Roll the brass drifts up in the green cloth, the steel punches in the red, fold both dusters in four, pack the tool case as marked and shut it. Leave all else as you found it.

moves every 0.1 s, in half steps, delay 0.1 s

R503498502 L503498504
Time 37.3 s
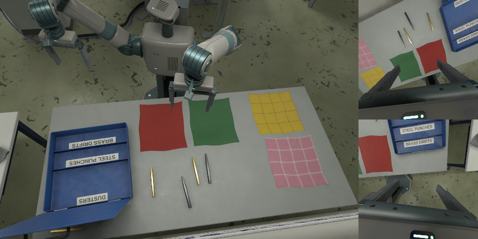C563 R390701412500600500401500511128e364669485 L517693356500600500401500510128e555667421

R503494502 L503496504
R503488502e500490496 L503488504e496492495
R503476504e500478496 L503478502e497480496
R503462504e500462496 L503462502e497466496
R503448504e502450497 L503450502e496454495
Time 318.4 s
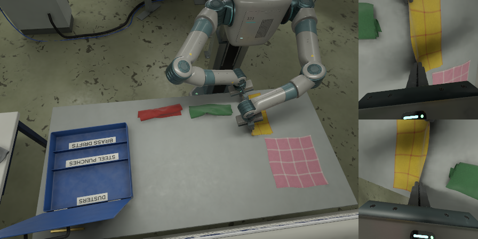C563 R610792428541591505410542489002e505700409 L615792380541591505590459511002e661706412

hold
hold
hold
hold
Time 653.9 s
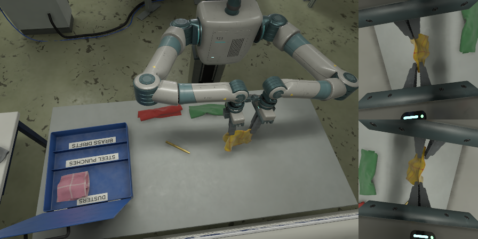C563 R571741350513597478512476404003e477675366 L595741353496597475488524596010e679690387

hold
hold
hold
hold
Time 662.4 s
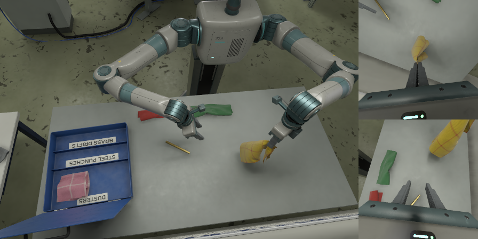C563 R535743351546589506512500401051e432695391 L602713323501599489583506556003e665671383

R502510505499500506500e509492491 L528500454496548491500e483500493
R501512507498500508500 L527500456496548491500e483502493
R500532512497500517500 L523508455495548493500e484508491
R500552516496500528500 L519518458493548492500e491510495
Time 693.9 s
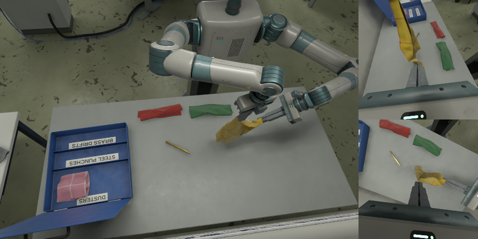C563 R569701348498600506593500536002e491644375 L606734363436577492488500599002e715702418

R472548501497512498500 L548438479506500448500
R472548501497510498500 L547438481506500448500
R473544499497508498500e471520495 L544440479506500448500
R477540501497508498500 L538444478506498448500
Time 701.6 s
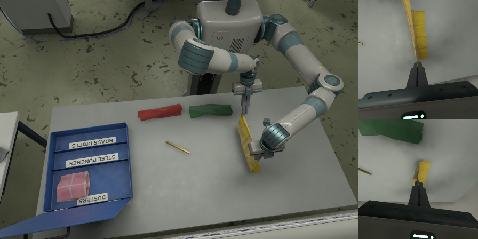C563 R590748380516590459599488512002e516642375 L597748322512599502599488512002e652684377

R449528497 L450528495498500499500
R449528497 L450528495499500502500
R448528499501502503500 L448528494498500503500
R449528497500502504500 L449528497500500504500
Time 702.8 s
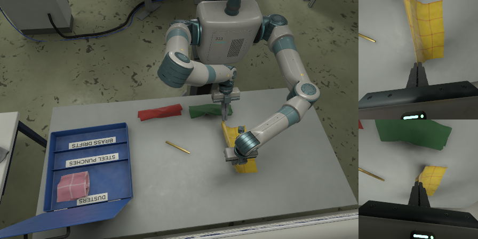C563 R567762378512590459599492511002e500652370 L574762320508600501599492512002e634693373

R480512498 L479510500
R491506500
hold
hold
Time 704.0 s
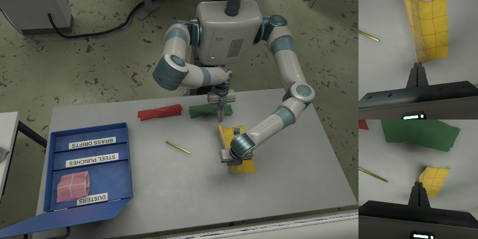C563 R564764377511591459599493511002e499653369 L571764319506600501599494512002e632694373

R522510505499500511500 L521512503498500512500
R529514505498500515500 L529516502497500517500
R535516503497500517500 L534520501497500521500
R537518503498500520500 L534520501497500521500
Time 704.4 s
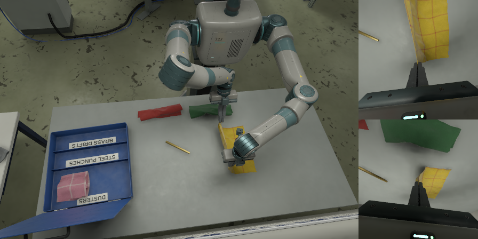C563 R567765377506591458599498512002e509653369 L573766319500600500599500512002e640697374

R539516504497500517500 L536518502497500521500
R539516504497500517500 L536516502498500520500
R541514505498500515500 L537516503498500520500
R543514506499500513500 L538514501499500518500
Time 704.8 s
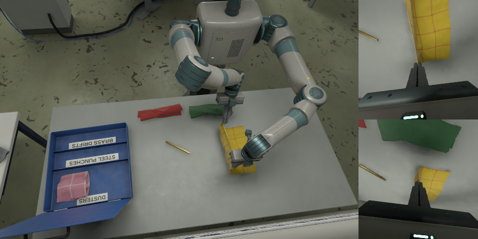C563 R573768377498590457599508512002e522654369 L579769319490599499599510512002e652701376

R544514504498500512500 L540514502497500517500
R544514504498500512500 L540512502497500517500
R541514505498500512500 L539512504496500519500
R541514505498500512500 L539514504496500519500
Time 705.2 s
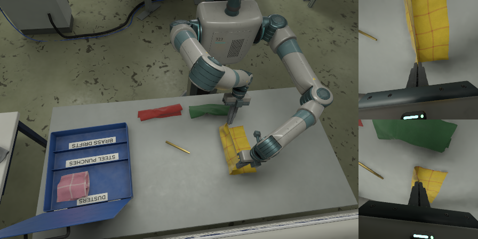C563 R579771377491590457598515511002e533656371 L585771319481598498597519512002e661705379

R541516505498500512500 L537516503496500519500e559530526
R541518505499500511500 L537518504497500517500e554528526
R538522505499500511500 L534522505499500518500e550530526
R536524506499500511500 L534522505499500518500
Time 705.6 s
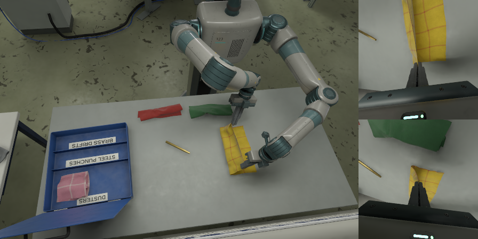C563 R586773378486589456597521511002e543659373 L591774319472596496595529512002e671709383

R535524508499500511500e549546502 L534526505497500517500
R535526508499500511500e541560496 L531526506497500517500
R535526508499500511500e532576488 L531526506497500517500
R534528505499500511500e527586485 L530528508497500517500
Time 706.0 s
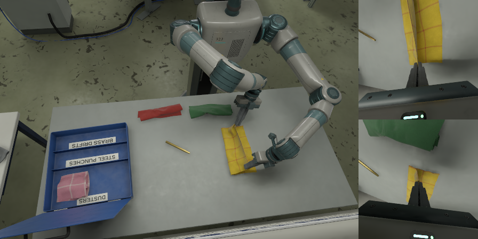C563 R592777378480587455596527511002e551666373 L596778319463593496592537511002e678714387

R531528506499500511500e526590487 L529526505496500519500
R529528505499500511500e523592488 L528528507497500517500
R527526506499500511500e521586491 L525526505497500517500
R524524506499500511500e521576496 L522524505497500517500
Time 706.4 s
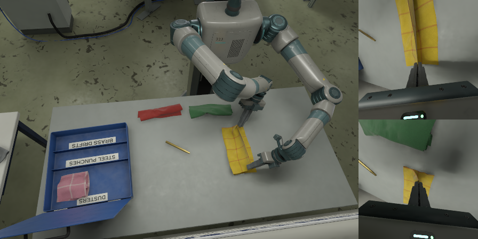C563 R597782379475586455594533511002e554679371 L601782320455589495588546511002e684720392

R522524505498500508500e522564501 L519522504497500517500
R519524506498500508500e520556502 L519524506498500515500
R518524505499500506500 L518524505498500515500
R518524505499500506500 L518524505498500515500
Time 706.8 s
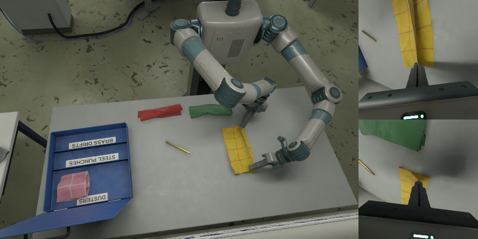C563 R601786379471584454592537510002e558688371 L604786321447585494584553510002e688725396

R516524504499500506500 L517522503497500514500
R516522504499500506500 L516522504497500514500
R514518503499500506500 L512518502498500512500
R511514504 L510516503
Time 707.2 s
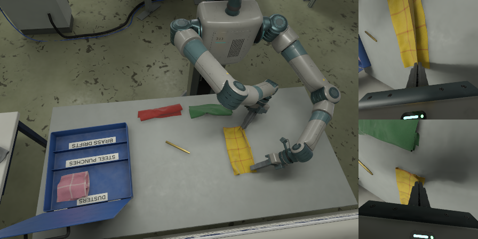C563 R603789380468583454591540510002e562692373 L607790321441580493580559510002e690730399

L505508503499500506500
L501504503
hold
R499500502
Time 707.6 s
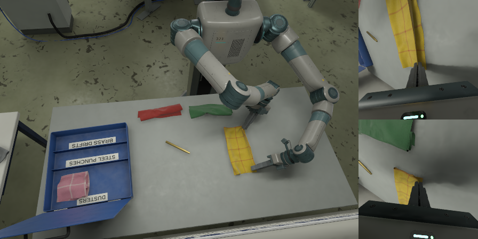C563 R605791380467582454590542510002e564693374 L608792321438578493578562509002e691731400

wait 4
L496496503
L495496502
hold
hold
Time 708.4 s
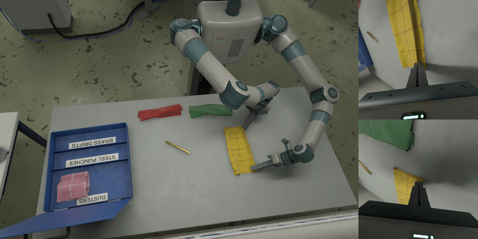C563 R605791380467582454590542510002e564693374 L608792321438578493578562509002e691731400

hold
hold
R499496502499500502510 L499496502500500500510
R499496502499500502515 L501494503500500500515
R503494502500500500500 L503494502
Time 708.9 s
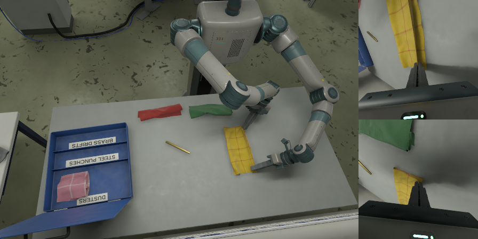C563 R605791380467582454590542510002e564693374 L608792321438578493578562509017e691731400

R505494503501500498518 L508492502
R514492503500500496500 L516492504
R520492505501500494506 L525490505500500500506
R527488506500500491500 L533488507501500498500
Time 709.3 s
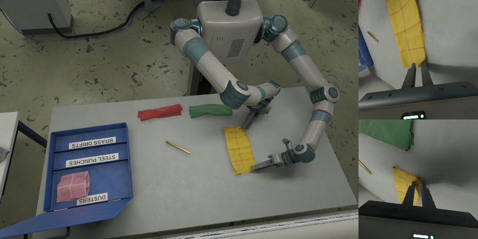C563 R606790380468583454591541510022e564693374 L610791321438578493578562509023e692731401

R528484507503500490505 L537484507500500496504
R529470505509502484500 L541470509501500489500
R525454505514504478504 L541454509502498480505
R513448501517510473500 L533448511507494474500e510440487
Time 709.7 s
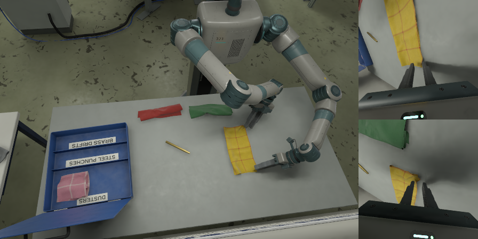C563 R611788381472585456593536511031e562691373 L616788322440580493579560510032e695728402

R499448497519518470503 L523450515511488472500e504436481
R478460490517528470500 L512462516517478473500
R464472487516534472503 L506472517521470475505
R451482484515538474500 L499480518523466479500
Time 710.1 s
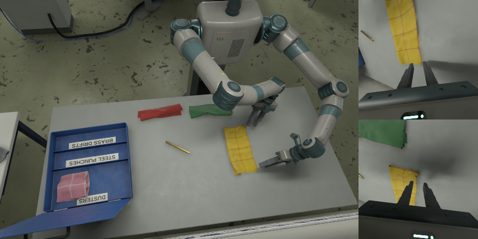C563 R611781380482592466598520504037e550688367 L620782324452588494586548518037e696719400

R447488484515540474503 L496484519525464480503
R444488482512542475500 L493486521525464480500
R444488482512544475503 L492486523525462480503
R444488482512544475500 L490484522522462480500
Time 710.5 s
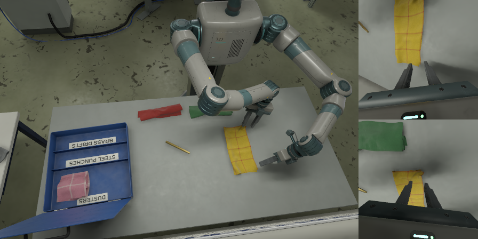C563 R603779377489597476599507485043e533690362 L619780326463593498585535540043e693714397

R444488482514542476500e385508480 L492486523522462480503
R444488480514542476500e385514484 L492484523522462480500
R444488480514542476505e381512488 L491486525525462480503
R445488479514542476500 L491486525525462480500
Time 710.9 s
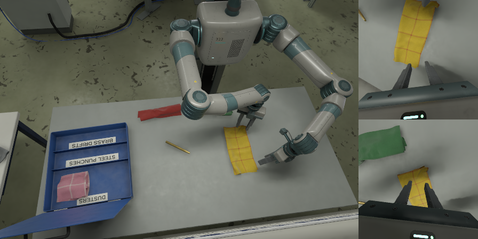C563 R595777374498599484593496463048e516691359 L618778329473596503577520560049e690710394

R446488477514542476500 L488488525524462481500
R453490474513544477500 L487490527521462482500e471478479
R459492470511544481503 L483490530516458484500
R468496466511546488500 L480492532511456488500
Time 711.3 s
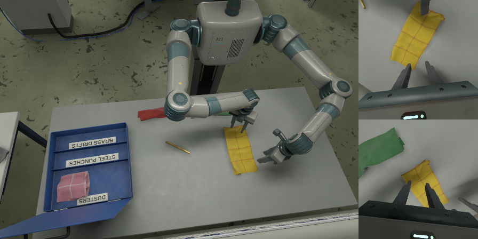C563 R587776370508599490581488443051e499694359 L617776333481598510565505576049e686706390

R476500461510548494500 L475496536506452490503
R481502455510550499500 L474500538502452492500
R487504454510550499500 L473502540499450493500
R487504454510550499500 L473504540498450492500
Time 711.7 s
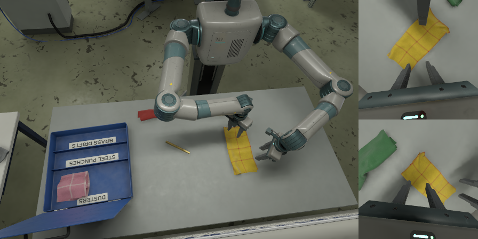C563 R584776364510599494564489424051e494696360 L613776338484598509544499590052e686705391

R488504452510550499500 L470504541498450492500
R488504452512550500500 L470502541498450492500e502494501
R488504452511550501503 L470502541499450493500e498494499
R488504452511550501500 L473502540499450493500e496492495
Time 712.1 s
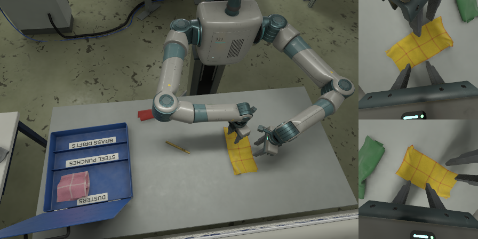C563 R582777357509600497541494409051e492698360 L609777344487599503519499598052e687704391

R489504455509548500500e497506498 L473504540499452493500e490492492
R490504460507542499500e497508498 L476504535498458495500e490496492
R492498468505532498500 L480500528498466495500e490498494
R495498481503520499500e498504499
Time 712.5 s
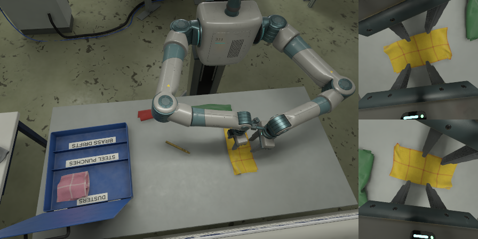C563 R581778350508600500518499402054e491698360 L606777349490599500495500600052e686703391

hold
hold
R500498500500502500500
R499498502
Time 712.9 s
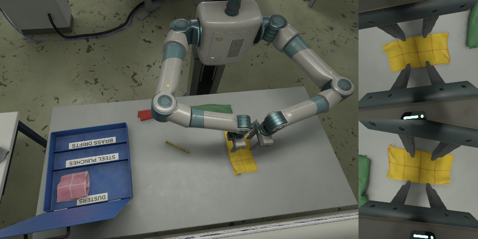C563 R580778348509600501512500401054e491699360 L605778351491600499488500599052e686704390

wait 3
L501500503
hold
R499498502
hold
hold
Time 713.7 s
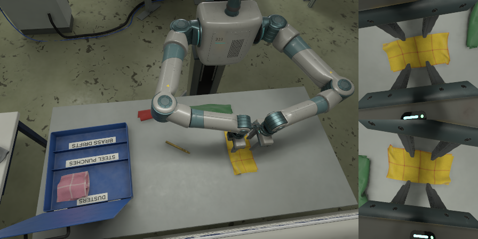C563 R580778348509600501511500401054e491699360 L605778351491600499488500599052e686704391

R501532503500494500500 L502532508500494500504e499516502
R502562501500488500503 L505562512500488500500e503530504
R502582501500486500500 L507580516500486500500
R502580501500488500500 L507578513500488500500
R502562501 L502562508
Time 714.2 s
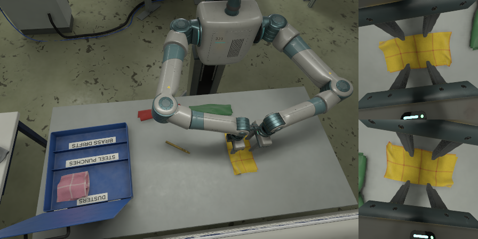C563 R580786348508600502516500401057e492705360 L606786352491600499483500599056e687709391

R501548503 L501548507
R500530504 L500530504
R498516503498500499497 L498516503
L499506502
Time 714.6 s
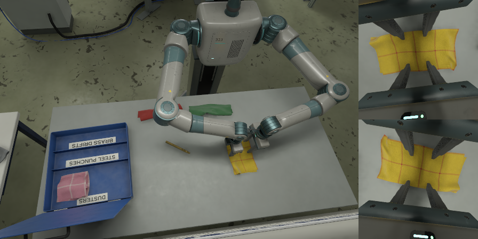C563 R581794348508600502519501402057e493709360 L606794353491600499481500598056e687713392

hold
R499500502500500500500
hold
hold
hold
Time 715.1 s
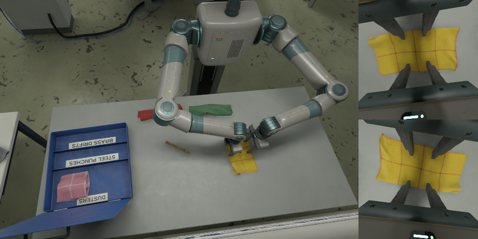C563 R581794348509600502519500402054e493709360 L606794353491600498481500598056e687713392

R499498502500500500503
hold
hold
R502496501500500500497
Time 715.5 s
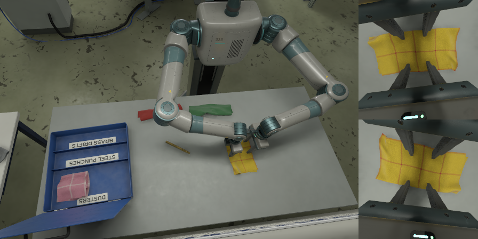C563 R581794348508600502519500402057e493709360 L606794353491600498481500598056e687713392

hold
hold
hold
R499498502
hold
